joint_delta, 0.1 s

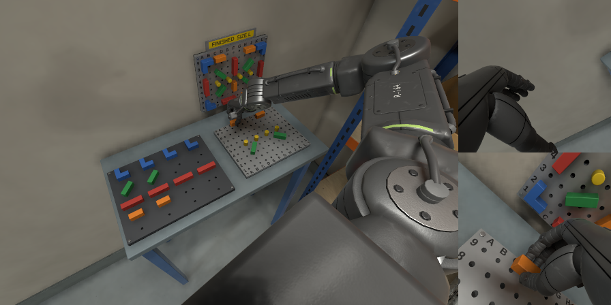R joints 87 70 -119 95 48 -33 62, 533 -410 926, 0 0 -100, 99 -14 0, 10, tips 13 28 104, 20 51 105, 5 50 105, -9 36 47, -18 35 43. L joints 143 61 -128 129 81 -67 67, 460 220 1209, 0 0 -100, -100 0 0, 81, tips 13 10 103, 18 -89 104, 3 -90 105, -11 -90 102, -24 -88 86. Torso joints 818. Base. Head -38 53. Camera 112 -47 1479, 47 -37 -80, -62 -78 0

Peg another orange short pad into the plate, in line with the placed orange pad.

R494497501495492504507490t501517494i499491497m499491496r500500500l500500500 B500500500
